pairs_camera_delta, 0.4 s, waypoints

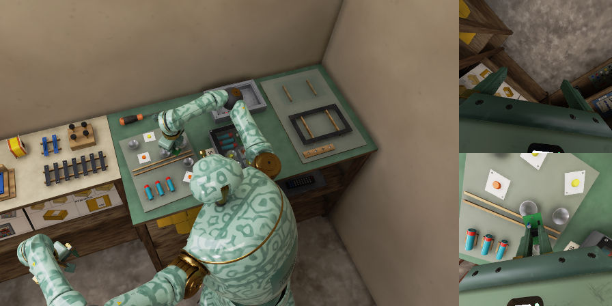R -232 -22 1480, -11 44 89, 47 -77 44, 13. L -557 385 1214, -4 53 85, -56 69 -45, 110. Base. Camera 2138, 5 -53 -85

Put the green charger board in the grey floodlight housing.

R: position x=+68 y=-92 z=+59 rotation rx=-6.7 ry=+21.4 rz=+39.0 grip=-5 | L: position x=+0 y=+0 z=+0 rotation rx=+0.0 ry=+0.0 rz=+0.0 | base forward=+0 left=+0 turn_left=+0.0
